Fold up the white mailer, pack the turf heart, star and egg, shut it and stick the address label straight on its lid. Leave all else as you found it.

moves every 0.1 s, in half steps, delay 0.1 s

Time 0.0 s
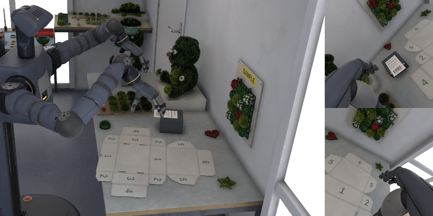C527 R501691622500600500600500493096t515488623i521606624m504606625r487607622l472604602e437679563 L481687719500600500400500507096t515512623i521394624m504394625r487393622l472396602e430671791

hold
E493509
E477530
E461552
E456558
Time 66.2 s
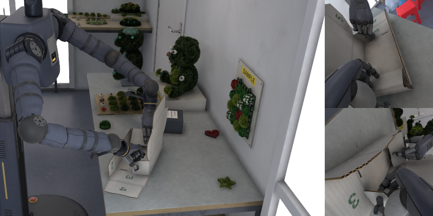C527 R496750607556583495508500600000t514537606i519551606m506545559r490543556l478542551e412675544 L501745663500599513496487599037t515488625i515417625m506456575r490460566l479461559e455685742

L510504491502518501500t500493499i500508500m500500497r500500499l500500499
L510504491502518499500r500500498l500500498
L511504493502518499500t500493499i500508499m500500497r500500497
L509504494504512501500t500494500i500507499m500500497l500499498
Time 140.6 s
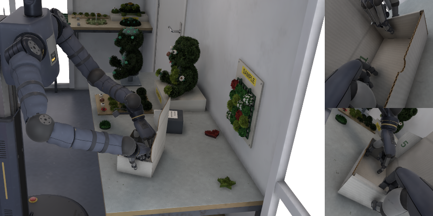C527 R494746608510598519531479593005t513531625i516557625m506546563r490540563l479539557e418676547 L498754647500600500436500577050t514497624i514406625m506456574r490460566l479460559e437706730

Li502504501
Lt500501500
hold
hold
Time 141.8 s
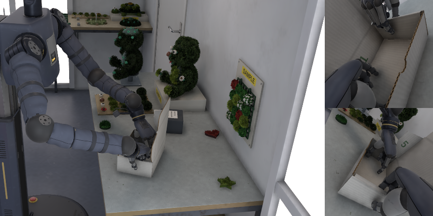C527 R493746608510598519531479593005t512531625i516557625m506546563r490540563l479539557e418677547 L498753647500600500436500577046t514493625i515407625m506456574r490460566l479460559e437706729

Lt501509500i502504501
R508512500 Lt500502500
L499508502t500498500
Lt500496500
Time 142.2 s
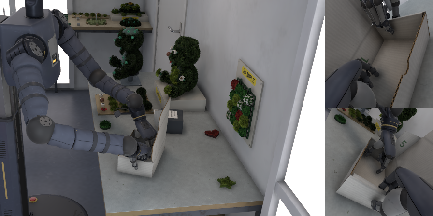C527 R495745607510598519531479593003t515532625i516557625m506544568r490540563l479539557e417676546 L499753646500600500436500577052t515501625i516411626m506456574r490460566l479460559e437706729

Ri500498500
R492510502500496506500t501508498i501495498m500500501r500501498l500501499 L500512500
R486504502496492509500t501509498i501494498m500500499r500500497l501501498 L501516502
R486504504488492511500m500500498r500500497 L499522502i500499500
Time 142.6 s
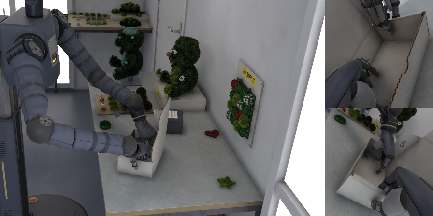C527 R494745607509598519531479593003t515533624i516557625m506544569r490540563l478539557e417676546 L499753646500600499436501577049t515498625i516411626m506456574r490460566l479460559e437706729

R493504504480496511500m500500497r500500497l500501498 L499528502
R498504507474500511500l500500498 L497530505i500497499
R500506508472500511500m500500498r500501498l500500498 L497534505t500497500
R503506505471500509500 Li500496499
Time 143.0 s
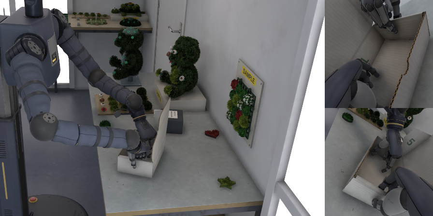C527 R492745607501600506529494596000t514536624i516556625m506544566r490541559l478541554e421674547 L499754646501600499436501577049t515499624i515413626m506456574r490460566l479460559e437706729

R503506505471500509500 Lt500496500i500495500
R503506505471500509500t503506499r499501499l500501499e535488516 Li500494500
R503508505471500509500 Lt501495501
R503522503481500507500 Li501494501
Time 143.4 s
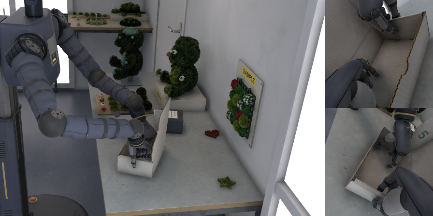C527 R492745607495599485529516595000t514535624i516556624m506544565r490542558l479541553e428671550 L499754646500600499436501577050t514499624i515412625m506456574r490460566l479460559e437706729

R502540501 Lt501495501i501493501
R502536499 Lt501495501
R501528496 Li501493500
Rt502510497i499500500 Li501493499
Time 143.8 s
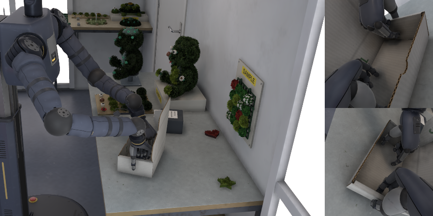C527 R492748608493597477528524593002t515532625i517553624m506545562r490542558l478541552e431672552 L499753646501600499436501577048t514497624i515411626m506456574r490460566l479460559e437706729

R502518493
Rt502513496i500499500 Li501492499
R502518493t503522492i502489496m500499502r500499502l501500501 Lt502496500i501492499
Rt504533485i504478489
Rt505537482i505475486m500499500r500500501l501500500
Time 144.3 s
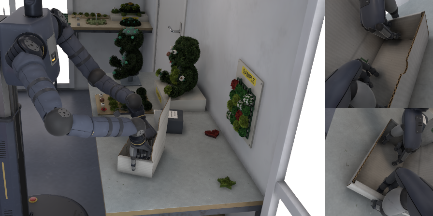C527 R492749608493597476528525593001t515533625i517552624m506545564r489543556l478541552e431673553 L499753646501600499436501577048t515497624i515411626m506456574r490460566l479460559e437706729

R502520493m500500499l500500499 Li501492499
Rr500501500 Li501491499
hold
Ri505477487m500499499 Li500498499
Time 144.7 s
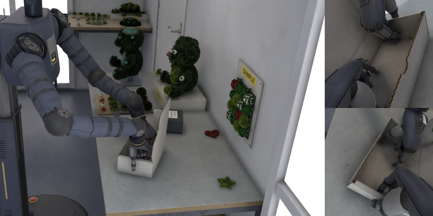C527 R492749608494597476528524593000t515534624i517552623m506546564r490544556l478541551e431673553 L499754646500600500436500577052t514498624i516405625m506456574r490460566l479460559e437706728

Li500499499
Rt505534484i505479489r500499500 Li500501500
R503522495t504527489i503486493 Lt503495501i500502500
R503528495t503522492i502491496 Li500504501
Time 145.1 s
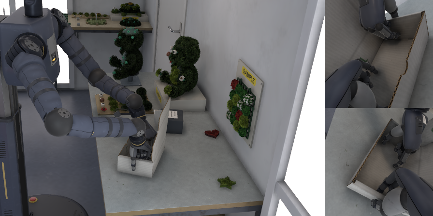C527 R492749608493597477528524593000t515533624i517551623m506546564r490544555l478541551e431673553 L499754646500600500437500577053t514498624i515403624m506456574r490460566l479460559e438706728

R501534496t501517494i501493497 Lt503495502i500505501
R501538496t500515495i499496498 Li500506502
R501542496t500514496i499498499 Li500507501
R501544496t500513497i500500501 Lt504494501i500508501
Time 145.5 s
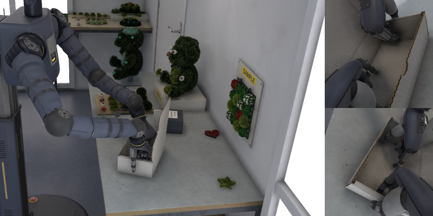C527 R493751609494597477528524593002t515530625i517550622m506545563r490543553l478541551e431673553 L499754646500600500437499577053t514498625i515404625m506456574r490460566l479460559e438705728

R499544496i500501501 L500534508i500508501
R498544494t501513497i500501501 L502534506i500509501
R498542492t501514497i500502500r500500505 Lt505494500
Rm500500501 Li501509501
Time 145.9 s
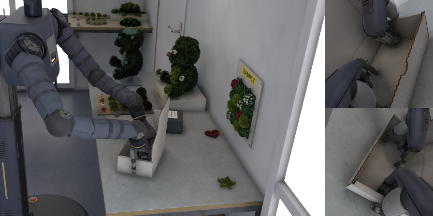C527 R493753609494597476528525593004t514528625i517551623m506545563r490543554l478541551e432675554 L499754645500600500437500577052t514498625i515406625m506456574r490460566l479460559e438705728

Rt501513498r500499503l501500501 Li501509501
Rt501512498i499501501m500500502 Li501510501
hold
Rm500499501r500498502 Lt505492501i500511501
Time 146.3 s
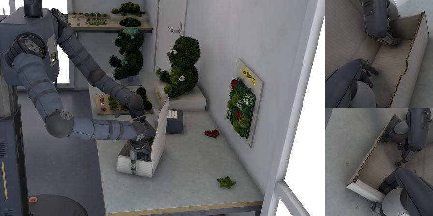C527 R493753609494597477527524593005t514529625i517553624m506545564r490544556l478541552e432675554 L499754645500600500437500577052t514499624i515407625m506456574r490460566l479460559e438706728

Rl500500501
R498528494t502515497i501498499m500499501r500498502 Lt505491501i500512501
R500520494t503527492i502487494m500500502r500498503l501499501 Lt506491501
R500508492t505539483i505475485m500500501r500498502 Lt506490501
R502496491t507544478i507471481m500501499r500498501l501500499 Li501513501
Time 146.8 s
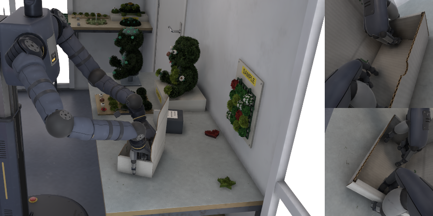C527 R493753609494597477527524593001t514531625i517550623m507544566r490544557l478541553e432675554 L499754645500600499437501578053t514499624i515408625m506456574r490460566l479460559e438706728

R502484493t505536485i505477486r500499500 Lt506489501
R502472493t502514496i502491496m500500499l500500499 Lt505488501
R504464493t500499500i500499500m500499501r500500501l500500501 Lt504488500
R507462494508506498500t500498500i500502500r500499500 Lt502490500
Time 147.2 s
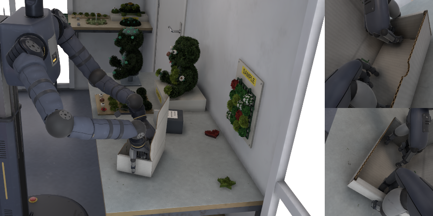C527 R492751608493597476526525593001t514531625i518550623m507545565r490545558l479541553e431674553 L500753645501600498437502578048t518496625i516410626m506456574r490460566l479460559e437706729

R507462494515504496500t500501500i500498500r500500499 Lt500492500i499508500
R503462495523504494500t500500499i500499499 Li500506500
R504456491527506493500t500498499i500501499 Lt500494500i500505500
R502454475529510491500t500489499i498515500m500500502r500498503l500499502 Lt499494500i500504500
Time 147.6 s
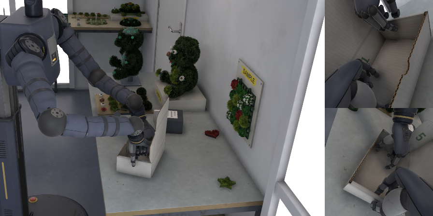C527 R492741607496599489530511595003t514530624i517553624m507544566r490544558l478541553e427671549 L499753645500600499437501577045t518495624i515414626m506456574r490460566l479460559e437706728

R497458457529512491500t500497500i498511501r500499502l500498503e444470461 Li500503500
R494472429525518492500t501492500i498519500m500500502r500497504l500499504 Lt499495501i500502501
R494488406519524493500t501498500i499508501m500500502r500498503l501499503 Li500502501
R511496398517524494500t501489500i500513501m500500502r500499502 L499534511t500496501i501501501
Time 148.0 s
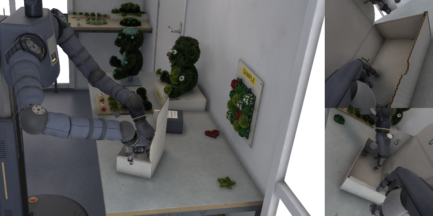C527 R491732596504600509541490591019t514523624i515570624m507544568r490542561l478539557e415665541 L499753645500600499437501577044t517494624i514414626m506456574r490460566l479460559e437706728

R533496403516522492500t500489500i500510501m500500505r500500502l501500502 Lt500497501i501500500
R559496418516520492500r500500502 Lt500498501i501499500
R580498440516516492500 Lt500499500
R581500479513516493500i500502500r500500502 Lt499500500i501498500
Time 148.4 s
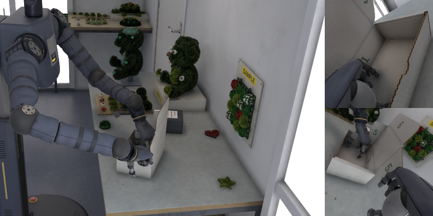C527 R499730577513597520554476581036t515512624i515581625m507544573r490541564l479539559e408664538 L499753645500600500436500577044t517493625i515413626m506456574r490460566l479460559e437706728

R568500515509516494500m500500501r500499501e534518518 Lt500501500
R530502546505514497500r500499501 Li501496500
R491504560502512500500r500499501 Lt499502500
R458504552498508499500 Li500495500
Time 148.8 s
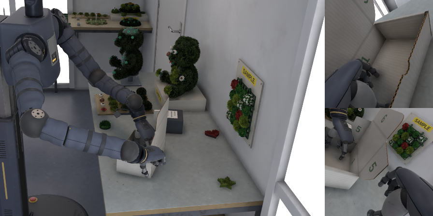C527 R509730582519595525561469573037t515511624i515583625m507544574r490540566l479539559e415668542 L499753645500600499436501577044t518494625i515413626m506456574r490460566l479460559e437706728

R440502538497506497500 Lt499503500i500494500
R441504542495510497500 Lt499504500
R453504551493516496500 Lt499505500i500493499
R475504546495514497500 Li500492499
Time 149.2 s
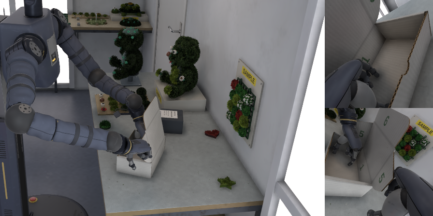C527 R497730591523595519566470569037t515511624i514583625m507544574r490540566l479539559e405662537 L499753645500600499436501577044t517494625i515413626m506456574r490460566l479460559e437706729

R492502533499510498500e507476496 Lt499506500
R498502525498508499500i502502500e512484499 Li501493500
R502502524498506499500i502503500e511496501 Li501496500
R503502526498506499500i503503500e507504502 Li501499500
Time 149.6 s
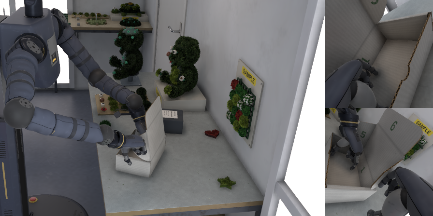C527 R494730597527595516572469563036t515511624i514580625m507544574r490540566l479539559e405657535 L500754645500600500436500577055t516501624i514405625m506456574r490460566l479460559e437706728

R503502526498506499500i503504500 Lt501498500
R502502524498508499500i503505500 Lt501497500i502501500
R506504530496514499500 Li501502500
R513504536493524498500i501505500 Lt500496501
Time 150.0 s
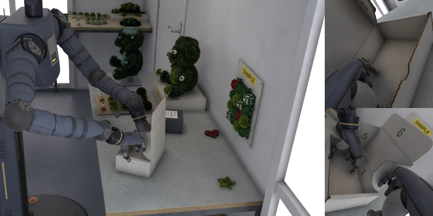C527 R493730602529595513575469559037t515511624i516581625m507544574r490540566l479539559e405659536 L499754645500600500436500577055t517501624i515405624m506456574r490460566l479460559e437706728

R520502536491532496500 Lt500495500i502504501
R524500531490536494500 Lt500494501i502505502
R528502528493538496500i500503500 Lt499494501i501506502
R531504525493538496500i499503500 Lt499493501i501508502
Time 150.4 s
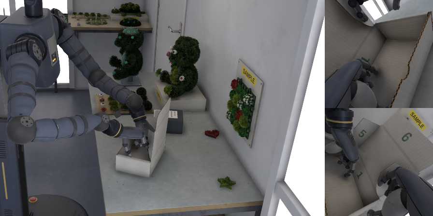C527 R496729610533594501586469542038t515511624i517583625m507544574r490540566l479539559e404674541 L499754645500600500436500577055t517500624i515404625m506456574r490460566l479460559e437706728

R537504522491538498500
R540504519494538500500 Lt499492501i502509501
R525504510496528501500i499503500 Li502510501
R490504494499506502500i499503500 Lt499491501i502511501
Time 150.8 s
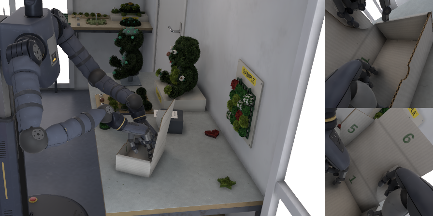C527 R501729614533594488593469519037t515511624i515583625m507544574r490540566l479539559e409690552 L499754645500600499436500577055t517501624i515405625m506456574r490460566l479460559e437706728

R462500479503490505500i499502500 Lt498490501
R448496474510484506500 Lt498489501i502512501
R453488485516488504500t500503500i500499500 Lt497488501i501513501
R472478503521502503500t501512500i501489500m500500498r500500498l500500499 Lt498487501
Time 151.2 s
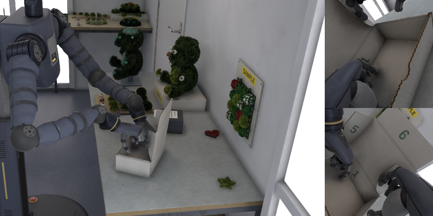C527 R492728611531595495593471524038t515511624i515584625m507544574r490540566l479539559e404685547 L500754645500600500436500577055t517501624i515405625m506456574r490460566l479460559e437706728

R488470518525512502500t501522497i502478497m500500497r500500497l500500497 Lt498486501i502514501
R496468524525516500500t503535491i504466491m500500497 Li502515501
R496468524524518498500t500496501i500503501m500500502r500500502l500500501 Lt498485501
R495468522524518498500i498514503m500500502r500500502l500500502 Lt498484500i502515500
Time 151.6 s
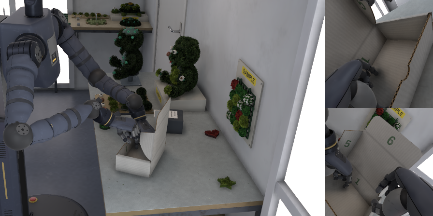C527 R488721616532594510594467510000t516538620i518557621m507544571r490540563l479539557e399683545 L499754645500600499436501577054t516501624i515407625m506456574r490460566l479460559e437706728

R498476517518514499500
R504490507510506499500m500500501r500500501l500500501 Lt498483500
Li501512501
Li501510501
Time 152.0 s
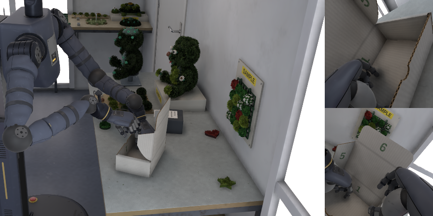C527 R487716619534592518594465498027t515518625i515576625m507544574r490540566l479539559e398686546 L499754645500600499436500577046t515496624i516413625m506456574r490460566l479460559e437706728

R504504499 Li501508501
Lt500491501i500506501
Lt501493501i500505501
Lt502495501i500504501
Lt502496500i500503500
Lt503498500i500502500
R510488497502504501500 Lt504499500i500501500
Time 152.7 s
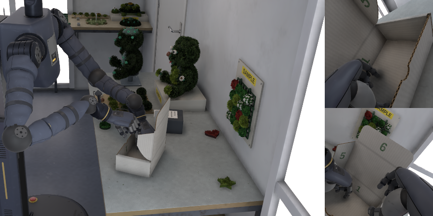C527 R487716619534592518594465499027t515517625i515576625m507544574r490540566l479539559e398686546 L499753645500600499437501577041t514491625i516414626m506456574r490460566l479460559e437706728

R514466496506508498500 Lt504500500i499500500
R518444497511512495500e516494498 Lt504501500i499499500
R524428496515516494500e523494500 Lt504502501i499498500
R528418495515516494500 Lt504503501i499497500
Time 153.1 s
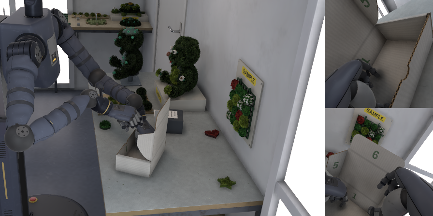C527 R489707618538590521592463490027t515517625i515576625m507544574r490540566l479539559e400685546 L499753645500600499437501578041t514492624i516414626m506456574r490460566l479460559e437706729

R532416498513514493500 Lt504504501i499496500
R539420500508510492500 Lt504505501i499495500
R548428500506508492500 Lt504506500i499493500
R561450497505506495500 Lt503507500
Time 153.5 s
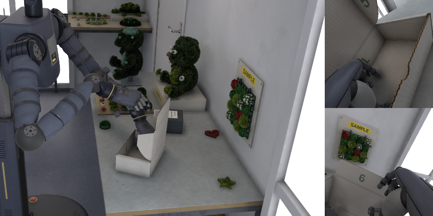C527 R496688618546586525589459478027t515517625i515576625m507544574r490540566l479539559e408686549 L499753645500600499437501578041t515491625i516414626m506456574r490460566l479460559e438706728

R575476493t500502500i500499500 Lt503509499i499492499
R572502492t500505500i500497500e535500516 Lt503509499i499493499
R560522493t500510499i501491499m500500498r500501498l500500499 Lt503510499i499493499
R538534494t500505500i500495500m499500500r499500500l501500500 Lt502511499
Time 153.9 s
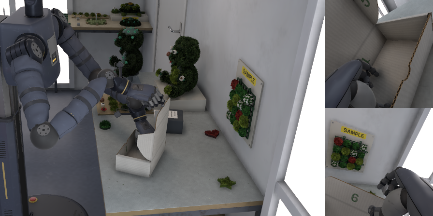C527 R510684617547585525588458476023t515520625i515574625m507544574r490540566l479539559e418686553 L500753645500600499437500577044t515493624i515410626m506456574r490460566l479460559e438706728

R516542498t500504499i500496499 Lt502511500i499495499
R504536499t501509498i501492498m500500498r500500498l500500498 Lt502512500
Rt500499500i500500501m500500501r501500500l500500501
Ri499502501m500500501r500500501l500500501 Lt502512499i501503500
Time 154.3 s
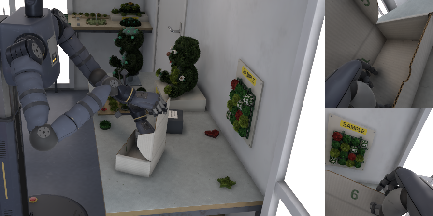C527 R513691616547584525587458476010t516529623i516566624m506543573r490540565l479539558e417689555 L500754645499600500437499577048t515494625i514405625m506456574r490460566l479460559e438705728

Rt499496501i499504501 Lt502512499i501503501
Rt500501500i500498499 Li501504501
Rt500508498i501492498m500500498r500500498l500500498 Lt502513499i501505501
Rt500504500i500496500m500501500r500500499l500500499 Li501505501
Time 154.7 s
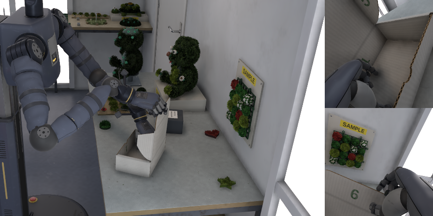C527 R513691616547584525587458475014t515526624i515568625m506543574r490540566l479539560e417689555 L500754645500600500437500577048t515495625i514406625m506456574r490460566l479460559e438705728

Rm500500501r500501500 Li501506501
Ri500502501m500500501r500500501 Lt501512498
Rt501507498i501493498m500500498r500500499l501500499 Li502508501
Rt500502500i500497500m500500499r500499500l501500500 Lt501504499
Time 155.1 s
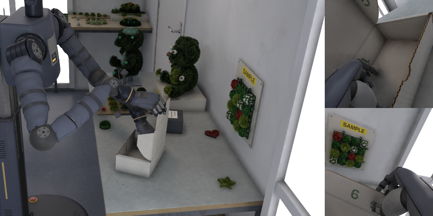C527 R513690617548584525587458476010t515529624i516565625m506543574r490540566l478539559e417689555 L500754645500600499436501577056t516502624i514406625m506456574r490460566l479460559e438706728

Rt500507498i500492498m500500498r500500498l500500499 Lt501502500i502509501
Rt499497501i499504501m500500502r500500501l500500501 Lt501500500
Rt500503499i500498499m500500501r500501500 Lt501499500i502509501
Rt500495501i500504501m500500502r500500501 Lt501498500i502510501
Rt500503499i500496499m500500499 Lt501496500i502511501
Rt501509498i501491498m500500497r500500497l500500497 Lt501495500i502512501
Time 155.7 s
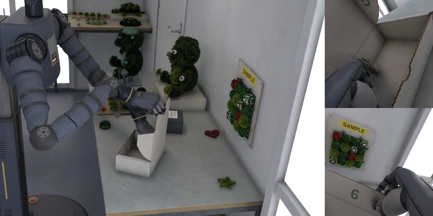C527 R513690617548584525587458476003t515534623i516561624m506543574r490540565l479539559e417689555 L500754645500600499436501577057t517503623i515406625m506456574r490460566l479460559e437706728

Rt501514496i502486496l501500497 Lt501494501i502513501
Rt501512496m500500497r500500497 Lt501493501i502514501
Rt499492503i498508503m500500503r500500503l500500503 Lt500493501i501514501
Rt500498501i500502501m500500503r500500503l500500502 Lt500492500i501514501
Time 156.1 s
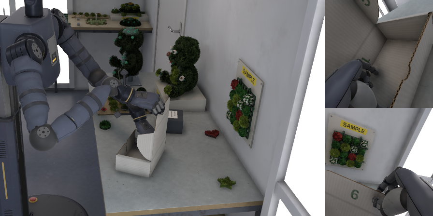C527 R513690617548584525587458476000t516539622i517555623m506543571r490540563l479539557e417689555 L500754645500600499436501577055t517501624i515407625m506456574r490460566l479460559e437706728

Rt500505499i501495498m500500499r500501500l500501500 Lt500491500
Rt501514495i502486495r500500497l501500497 Lt500490500i501514501
Rt501511497i502490497r500500497l501500497
Rt501511496i502490496m500500497r500500497l501500498 Lt500490501i501514501
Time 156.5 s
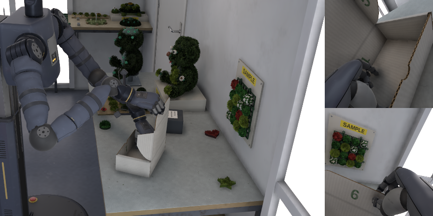C527 R513690617548584525587458476000t516539623i517555623m506543571r490541564l479540557e417689555 L499754645500600499436501577053t516500624i515408625m506456574r490460566l479460559e437706729

Rt501511496i502489496m500500497r500500497l500500498 Lt500490501
Rt501512496m500500497l500500498 Lt501490501i501512501
Rm500500497r500500497l500500498 Li501511501
Rm500500497l500501498
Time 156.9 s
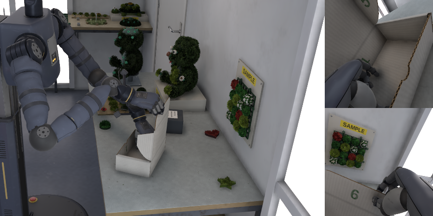C527 R513690617548584525587458475000t516540623i517554624m506544568r490540560l479540554e417689555 L500754645500600499437501577049t515498624i515411626m506456574r490460566l479460559e437706729

Ri502488495m500500497r500501497l500501498
Li501510500
Rm500501498l500501499 Li500509500
R495508503498500492500r499501499l500501499 Lt502493501
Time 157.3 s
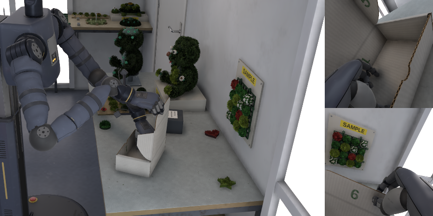C527 R513690617548584525587458475000t516540623i517554624m507544564r490541557l479541552e417689555 L500753645500600499437501577046t515495624i516412626m506456574r490460566l479460559e437706728

R477512508494500479500 Lt502494500i500508500
R473518509492500471500 Lt503495500
R481524507490500470500i502487495r500502499 Lt503496500i500507500
R489530505490500468500e444534515 Lt503497501
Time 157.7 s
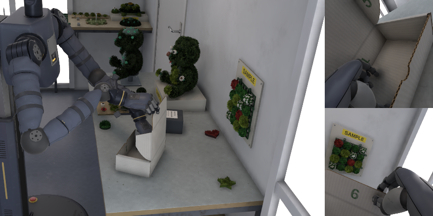C527 R508691618561576522579443478000t516542622i517556624m507545563r490542556l478542551e410692555 L499754645500600499437501577045t515493624i515411625m506456574r490460566l479460559e438706728

R493536504490500468500t499508497i502485494e441538521 Lt503498501i500507501
R493542504491500467500e436546533
R493548504491500467500t498504499 Lt503499501
R497558503490502470500t499506498i503483494 Lt503500500i501504500
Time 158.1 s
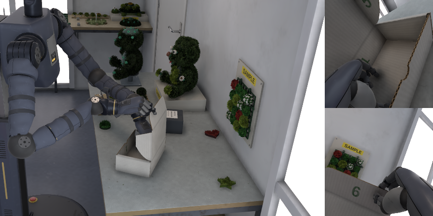C527 R505694619580558517561422482000t517547620i516559625m507545563r490543556l478542551e397700559 L499753645500600499437501577043t516492625i515413626m506456574r490460566l479460559e438706728

R504562499491502471500 Lt503502500
R510568497491502473500e451544566 Li501501500
R515568496492500475500e479524540 Lt502503500
R515558496493498479500t500505498i502485495e502510516 Lt502504500i500500501
